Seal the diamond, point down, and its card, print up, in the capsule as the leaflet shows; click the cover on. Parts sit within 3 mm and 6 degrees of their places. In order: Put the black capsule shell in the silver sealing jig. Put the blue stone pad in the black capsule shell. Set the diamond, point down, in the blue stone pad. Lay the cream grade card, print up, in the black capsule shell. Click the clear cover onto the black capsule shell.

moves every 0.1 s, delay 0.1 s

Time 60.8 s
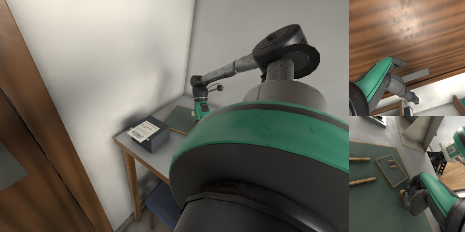C535 R543610377498600505526505404002t517534606i518560608m506543574r490540566l479539560e563517336 L407564217526463589595492469096t515512623i521394624m504394625r487393622l472396602e496600143 E440533

Rt500498502
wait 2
Rt500503501i500495500
Rt500504501
Ri499500500
Rt501501499i501497498r500500499l500500499
Rt501502498i501496497m500500498r500500497l500500498
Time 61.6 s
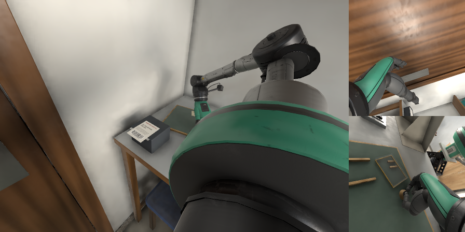C535 R543610377498600505526505404001t517535606i518559609m506543574r490540566l479539560e563517336 L407564217526463589595492469096t515512623i521394624m504394625r487393622l472396602e496600144 E440533

Rm500500497l501500497
Rm500500497r500500497
Rm500500497l500501498
R500501500r500501498
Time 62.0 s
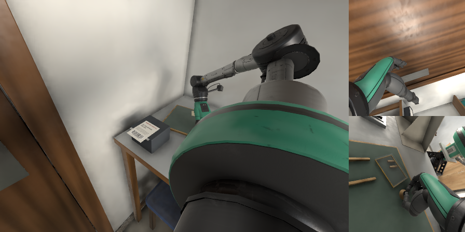C535 R543610377498600505526505404001t517535605i518559607m506543571r490540563l479539557e563517336 L407564217526463589595492469096t515512623i521394624m504394625r487393622l472396602e496600143 E440533

R500500500
R500497500
R500493500m500500499l501500499
R500486501t500503500r500500499
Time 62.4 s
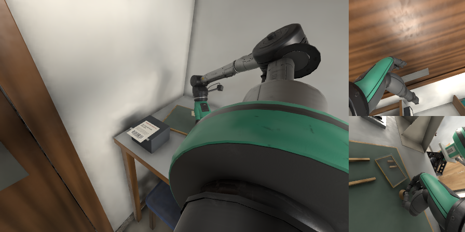C535 R543609377498600505526505404000t518536605i519557607m506543569r490541561l478540556e562516336 L407564217526463589595492469096t515512623i521394624m504394625r487393622l472396602e496600143 E440533

R500479500t500503499i500497499m500501498
R500477499t500504499i500496499r500501498l500500499
R500479500t501505498m500501498l500501498
R500486500t501506498i501494498m500500498r500501498
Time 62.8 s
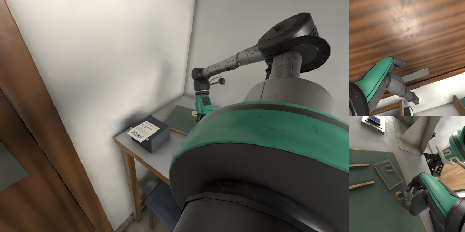C535 R543601377498600505526505404000t518537606i519556607m506544567r490541560l479540555e563512334 L407564217526463589595492469096t515512623i521394624m504394625r487393622l472396602e496600143 E440533

R500494500t501507497i501494497m500500498r499501498l500501498
R500499500t501508496i502493496m500500498r499501498
Ri502492496m500501498r500501498l500500498
hold
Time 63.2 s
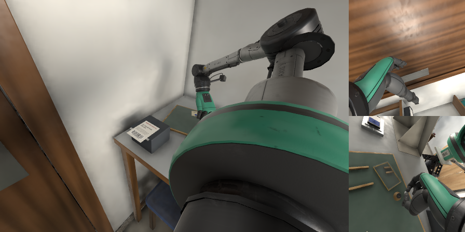C535 R543599377498600505526505404000t518537606i519556608m506544565r490542558l478541552e563510333 L407564217526463589595492469096t515512623i521394624m504394625r487393622l472396602e496600143 E440533

R506499499502500499500
R516498496504500497500
R530497493507500495500
R544496491510501494500
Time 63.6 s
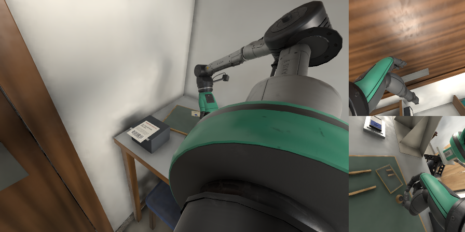C535 R547598376501600509526508404000t518537606i520556608m506545564r490543557l478541551e563508331 L407564217526463589595492469096t515512623i521394624m504394625r487393622l472396602e496600143 E440533

R555495489512501492500
R561495487512501491500
R563496487511502491500
R564497489509503491500
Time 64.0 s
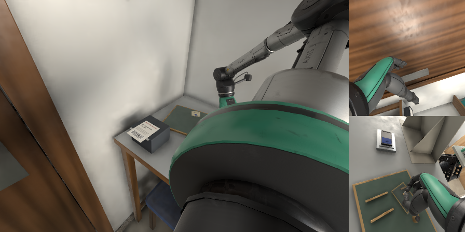C535 R572597372513596526526522406000t518537606i520556608m506545564r490543557l478541551e566496321 L407564217526463589595492469096t515512623i521394624m504394625r487393622l472396602e496600143 E440533

R563498489506504491500
R563499489503506492500
R560501482499510495500e511505495
R554503471493515500500
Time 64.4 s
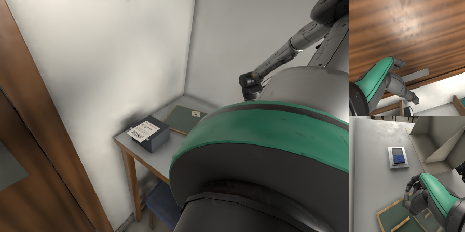C535 R599596367525592531522526406000t518537606i520556608m506545564r490543557l478541551e569492314 L407564217526463589595492469096t515512623i521394624m504394625r487393622l472396602e496600143 E440533

R547502460488517507500
R541498453486515514500
R535496454488512517500
R529495461490509516500
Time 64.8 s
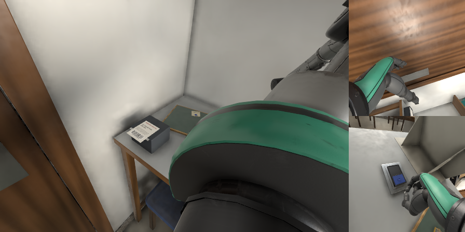C535 R618596348517598510498511401000t518537606i520556608m506545564r490543557l478541551e576497311 L407564217526463589595492469096t515512623i521394624m504394625r487393622l472396602e496600143 E440533

R521496472493506512500
R513498484496504507500
R507499492498502504500
R504499496
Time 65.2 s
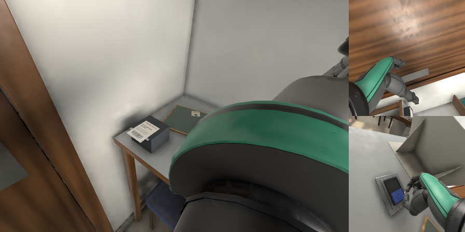C535 R626595338502600501488501401000t518537606i520556608m506545564r490543557l478541551e582502308 L407564217526463589595492469096t515512623i521394624m504394625r487393622l472396602e496600143 E440533

R502499497499500501500
hold
hold
hold
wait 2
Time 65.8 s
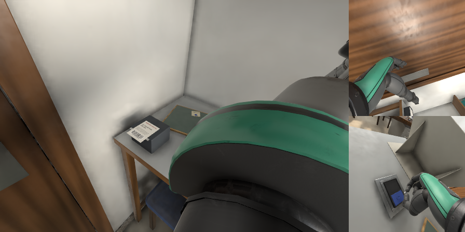C535 R627595336500600500488500401000t518537606i520556608m506545564r490543557l478541551e583502308 L407564217526463589595492469096t515512623i521394624m504394625r487393622l472396602e496600143 E440533

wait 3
R499508500
R498517501
R498522502e505512504
R498522501
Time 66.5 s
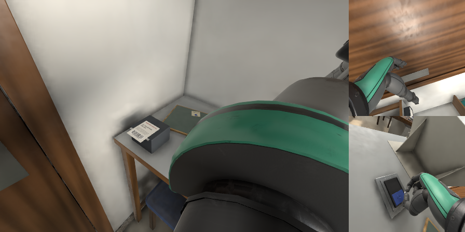C535 R626599337500600500488500401000t518537606i520556608m506545564r490543557l478541551e584504309 L407564217526463589595492469096t515512623i521394624m504394625r487393622l472396602e496600143 E440533

R498518501
R499512500
R500508500
R500506500
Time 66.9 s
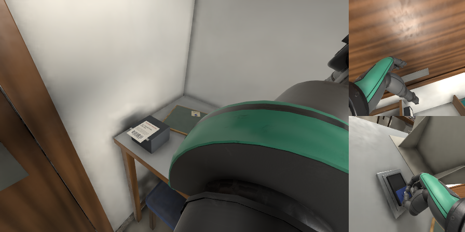C535 R625607337500600500488500401000t518537606i520556608m506545564r490543557l478541551e585509311 L407564217526463589595492469096t515512623i521394624m504394625r487393622l472396602e496600143 E440533

hold
hold
hold
Rt501504498i500496498
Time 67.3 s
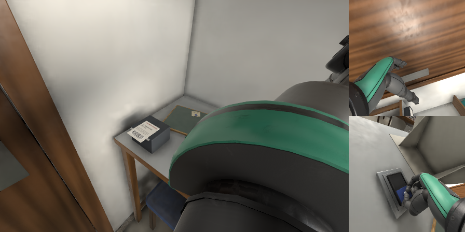C535 R626608337500600500488500401000t518537606i520556608m506545564r490543557l478541551e585509312 L407564217526463589595492469096t515512623i521394624m504394625r487393622l472396602e496600144 E440533

R501501500t500500501i500499500
Rt500499500i500501500
R500500500t500498500i500502500
R500496500t500497501i500503500
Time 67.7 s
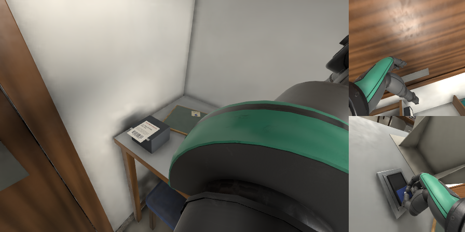C535 R626608337500600500488500401000t518536606i520556608m506545564r490543557l478541551e585509311 L407564217526463589595492469096t515512623i521394624m504394625r487393622l472396602e496600143 E440533

R500489500t500497500i500503500
R500480500t500499500i499503500m500499503r500498502l500499502
R500474500t500499500m500499506r500497504l500498505
R500476499m500500506r500498507
